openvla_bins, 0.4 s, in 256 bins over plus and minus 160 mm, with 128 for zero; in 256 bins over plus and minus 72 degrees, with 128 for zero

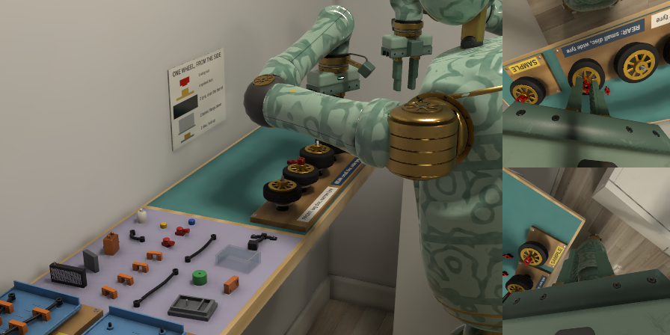R 368 -198 1687, 2 93 36, 94 -14 32, 29. L 177 -94 1524, 3 93 35, -83 22 -52, 13. Camera 558, -1 -93 -36

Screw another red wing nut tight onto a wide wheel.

128 128 128 128 128 128 67 128 128 129 129 161 141 20
